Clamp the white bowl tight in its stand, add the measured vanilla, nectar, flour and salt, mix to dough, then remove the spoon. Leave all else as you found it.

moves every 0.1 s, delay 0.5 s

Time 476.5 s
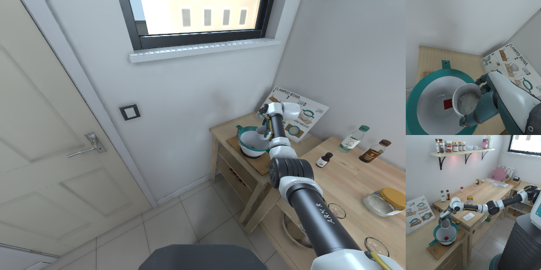C542 R588629408496600501516499599058t516496625i515593626m507545562r490543556l478542551e560590308 E500541

R494496500500493481500
R493495501500492481500
R493496500501492481500
R492496499501493481500
R491497498502493481500
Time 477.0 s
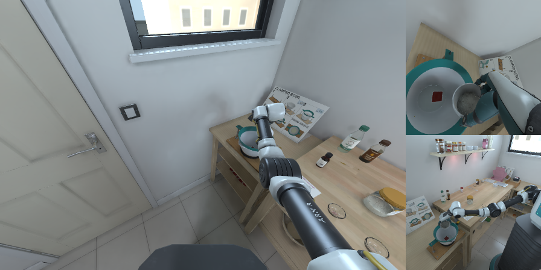C542 R588630409529596500504499600058t516496625i515593626m507545562r490543556l478542551e553592308 E500541

R490496499502493481500
R489498498503493481500
R489498498504493481500
R490499497504492481500
R491499497504492481500
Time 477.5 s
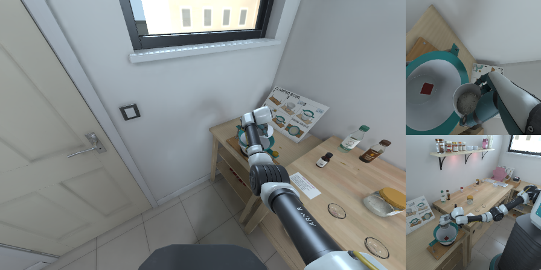C542 R586629410558581506491500600058t516496625i515593626m507545562r490543556l478542551e547598306 E500541

R491500496505493481500
R491501496505493481500
R491501496506493482500
R492501496506493482500
R493503495507493482500
